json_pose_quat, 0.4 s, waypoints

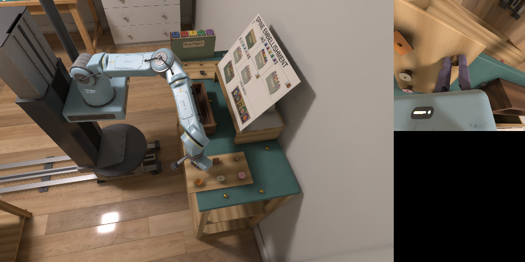R 515 -435 825, 0 0 -100, -70 71 0, 15. Base. Camera 459 -832 1670, 8 55 -83, 99 -9 4
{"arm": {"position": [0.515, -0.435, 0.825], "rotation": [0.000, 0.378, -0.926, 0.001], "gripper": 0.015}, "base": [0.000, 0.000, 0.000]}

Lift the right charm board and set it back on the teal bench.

{"arm": {"position": [0.500, -0.435, 0.826], "rotation": [0.001, 0.378, -0.926, 0.000], "gripper": 0.028}}
